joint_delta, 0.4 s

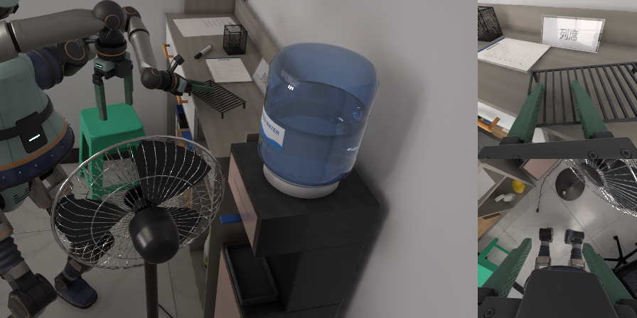R joints 139 -9 -112 55 -35 98 -123, 406 59 1161, 0 0 -100, 0 -100 0, 80. L joints 43 100 -62 135 18 -98 -63, 337 568 975, 35 86 -37, 93 -35 7, 43. Torso joints 293. Camera 1104 -640 1768, -35 71 -61, 86 51 9

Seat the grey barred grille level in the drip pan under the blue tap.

R500500500501500499500500 L540521550479640534401491
